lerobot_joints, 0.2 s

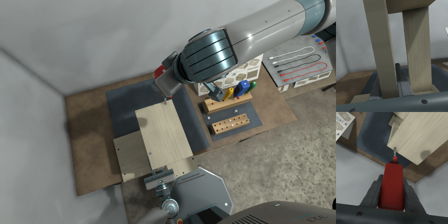R joints 105 9 -84 110 79 -85 76, 553 115 1352, 42 21 -88, -45 89 0, 42. L joints -2 46 -71 124 99 75 101, 424 221 1030, 100 1 0, 1 -100 0, 18. Torso joints 929. Base. Camera 292 183 1810, 33 -11 -94, -31 -95 0
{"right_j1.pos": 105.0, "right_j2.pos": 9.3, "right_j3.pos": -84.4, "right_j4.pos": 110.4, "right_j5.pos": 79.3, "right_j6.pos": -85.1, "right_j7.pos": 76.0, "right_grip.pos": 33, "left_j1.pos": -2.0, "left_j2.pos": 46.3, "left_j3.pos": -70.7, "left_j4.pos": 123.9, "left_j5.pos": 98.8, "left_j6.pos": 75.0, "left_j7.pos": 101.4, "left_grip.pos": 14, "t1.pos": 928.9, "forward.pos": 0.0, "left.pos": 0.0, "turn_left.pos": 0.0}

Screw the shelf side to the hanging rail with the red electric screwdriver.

{"right_j1.pos": 104.7, "right_j2.pos": 8.9, "right_j3.pos": -85.3, "right_j4.pos": 110.7, "right_j5.pos": 77.7, "right_j6.pos": -85.4, "right_j7.pos": 78.5, "right_grip.pos": 25, "left_j1.pos": -2.1, "left_j2.pos": 46.0, "left_j3.pos": -70.6, "left_j4.pos": 124.3, "left_j5.pos": 99.7, "left_j6.pos": 75.4, "left_j7.pos": 100.5, "left_grip.pos": 0, "t1.pos": 928.3, "forward.pos": 0.0, "left.pos": 0.0, "turn_left.pos": 0.0}
